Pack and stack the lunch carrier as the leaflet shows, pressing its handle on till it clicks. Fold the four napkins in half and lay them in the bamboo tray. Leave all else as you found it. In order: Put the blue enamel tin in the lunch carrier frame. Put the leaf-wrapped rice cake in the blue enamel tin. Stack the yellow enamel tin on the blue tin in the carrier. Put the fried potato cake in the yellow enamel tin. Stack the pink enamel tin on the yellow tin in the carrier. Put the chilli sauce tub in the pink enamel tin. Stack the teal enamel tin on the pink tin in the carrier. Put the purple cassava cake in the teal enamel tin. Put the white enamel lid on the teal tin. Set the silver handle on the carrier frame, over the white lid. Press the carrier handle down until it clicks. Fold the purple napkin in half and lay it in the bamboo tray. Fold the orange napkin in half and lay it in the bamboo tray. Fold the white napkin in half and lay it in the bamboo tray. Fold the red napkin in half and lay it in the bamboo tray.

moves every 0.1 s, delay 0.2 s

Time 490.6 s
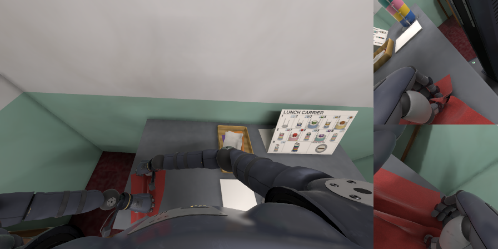C554 R444693297498600500400498507036t515522624i521573625m504573625r488573622l472575609e544617293 L454692256506600500400506507000t516460623i521445625m504451626r487453622l473451609e376587249 E491554

R503503501t501516496i500493499m500496499
R502503500t501517496i500493499m500496499l500498500
R501502500i500495499m500496499r500499500
Rt501507499i500496500m500496500r500497500l500497500
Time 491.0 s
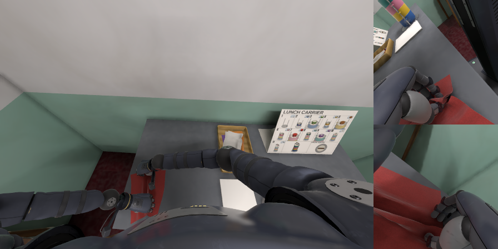C554 R445693298499600500400499507028t516527623i521569624m504571624r488568622l472571609e543616294 L454692256506600500400506507000t516460623i522445625m504451626r487453622l473451609e376587249 E491554

R503501500i500496500m500496500r500496500l500497500
Rt500503500i500496500m500496500l500497500
R503501500t500503499i500496499m500495499r500497500l500496500
R502501500500500501500t500504499i500496499m500495499r500497500
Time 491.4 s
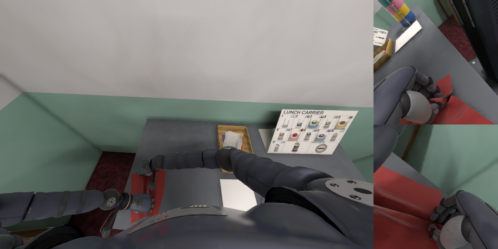C554 R445693297498600500400498507009t517542620i521563624m504568624r488565622l472568609e545617293 L454692256506600499400506507000t516460623i522445625m504451626r487453622l473451609e376587249 E491554

Rr500497500l501497500
Rm500496500
Rt500503499i499497499r500498500l500498500
hold
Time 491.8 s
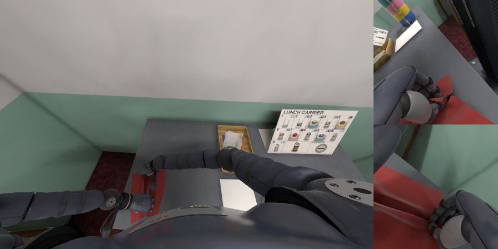C554 R446693297497600500400497507003t517544620i521560623m504563624r488562622l472564609e545617293 L454692256506600499400506507000t516460623i522445625m504451626r487453622l473451609e376587249 E491554

Rt500502500i500498500l500498500
R500500500500500498500t500503499i500497500m500497500r500499500
R497499501500500494500t500504499i500496500
R495498501499500491500t500505499i500495499m500496500r500498500l500499500
R495497501499500491500t500504499l500498500
